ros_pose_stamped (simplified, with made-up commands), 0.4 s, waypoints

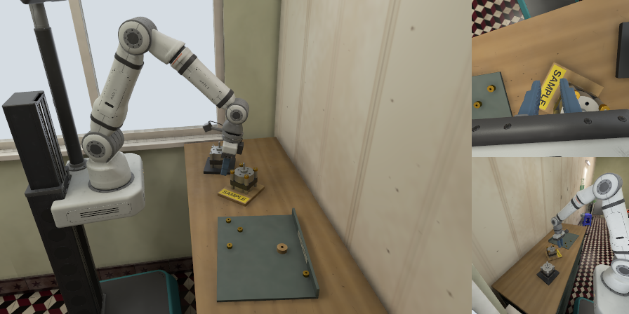R 460 -152 121, -20 7 -98, 29 96 1, 28. Camera 237 -1171 735, 22 85 -48, 97 -25 -1
pose: {position: {x: 0.4599, y: -0.1524, z: 0.1214}, orientation: {x: -0.148, y: -0.983, z: -0.022, w: 0.103}}
gripper: {position: 0.0276}

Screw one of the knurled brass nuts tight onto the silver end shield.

pose: {position: {x: 0.4476, y: -0.2291, z: 0.1081}, orientation: {x: 0.078, y: -0.995, z: 0.000, w: 0.060}}
